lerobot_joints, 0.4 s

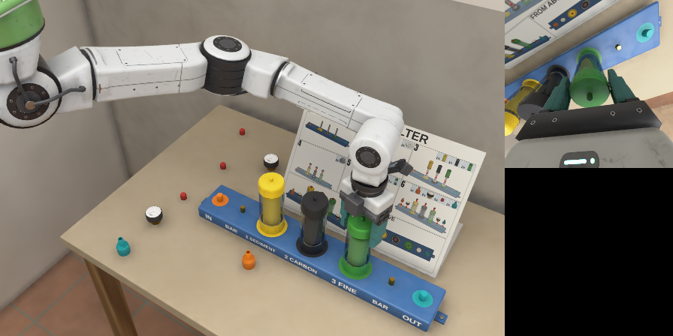R joints 30 79 96 60 -84 -79 112, 594 -535 158, -1 0 -100, -39 -92 0, 68. Torso joints 504. Base. Camera -144 -689 1002, 65 35 -68, 45 -89 -3
{"j1.pos": 29.7, "j2.pos": 78.9, "j3.pos": 96.5, "j4.pos": 59.9, "j5.pos": -83.9, "j6.pos": -78.8, "j7.pos": 112.4, "grip.pos": 72, "t1.pos": 503.8, "forward.pos": 0.0, "left.pos": 0.0, "turn_left.pos": 0.0}

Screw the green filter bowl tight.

{"j1.pos": 29.8, "j2.pos": 78.6, "j3.pos": 95.8, "j4.pos": 59.8, "j5.pos": -83.1, "j6.pos": -79.5, "j7.pos": 60.2, "grip.pos": 72, "t1.pos": 502.5, "forward.pos": 0.0, "left.pos": 0.0, "turn_left.pos": 0.0}
